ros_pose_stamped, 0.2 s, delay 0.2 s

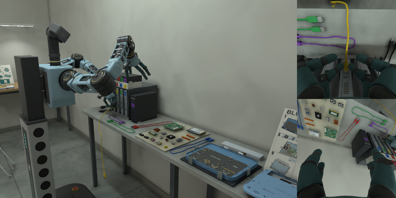R 418 -337 1136, 50 18 -85, -34 94 0, 112, tips 19 -66 131, 19 66 131, -19 66 131, -19 -66 131. L 465 78 843, 23 1 -97, 0 100 1, 37, tips 19 26 111, 19 -26 111, -19 -13 130, -19 11 130. Base. Camera -383 -1441 1324, 60 76 -24, 78 -62 -1
right_pose: {position: {x: 0.4179, y: -0.3367, z: 1.1363}, orientation: {x: -0.168, y: 0.947, z: 0.049, w: 0.270}}
right_gripper: {position: 0.1117}
right_thumb: {thumb_x: 0.0186, thumb_y: -0.0660, thumb_z: 0.1311}
right_index: {index_x: 0.0186, index_y: 0.0659, index_z: 0.1311}
right_middle: {middle_x: -0.0186, middle_y: 0.0659, middle_z: 0.1311}
right_ring: {ring_x: -0.0186, ring_y: -0.0659, ring_z: 0.1311}
left_pose: {position: {x: 0.4648, y: 0.0776, z: 0.8430}, orientation: {x: 0.003, y: 0.993, z: 0.005, w: 0.116}}
left_gripper: {position: 0.0366}
left_thumb: {thumb_x: 0.0186, thumb_y: 0.0265, thumb_z: 0.1112}
left_index: {index_x: 0.0186, index_y: -0.0263, index_z: 0.1109}
left_middle: {middle_x: -0.0186, middle_y: -0.0131, middle_z: 0.1298}
left_ring: {ring_x: -0.0186, ring_y: 0.0113, ring_z: 0.1299}
base: {forward: 0.0000, left: 0.0000, turn_left: 0.000}

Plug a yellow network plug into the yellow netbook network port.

right_pose: {position: {x: 0.4175, y: -0.3367, z: 1.1365}, orientation: {x: -0.168, y: 0.947, z: 0.049, w: 0.270}}
right_thumb: {thumb_x: 0.0186, thumb_y: -0.0658, thumb_z: 0.1312}
right_index: {index_x: 0.0186, index_y: 0.0657, index_z: 0.1312}
right_middle: {middle_x: -0.0186, middle_y: 0.0657, middle_z: 0.1312}
right_ring: {ring_x: -0.0186, ring_y: -0.0657, ring_z: 0.1312}
left_pose: {position: {x: 0.4743, y: 0.0777, z: 0.8432}, orientation: {x: 0.003, y: 0.993, z: 0.005, w: 0.115}}
left_gripper: {position: 0.0365}
left_thumb: {thumb_x: 0.0186, thumb_y: 0.0268, thumb_z: 0.1115}
left_index: {index_x: 0.0186, index_y: -0.0262, index_z: 0.1111}
left_middle: {middle_x: -0.0186, middle_y: 0.0067, middle_z: 0.1199}
left_ring: {ring_x: -0.0186, ring_y: -0.0083, ring_z: 0.1201}
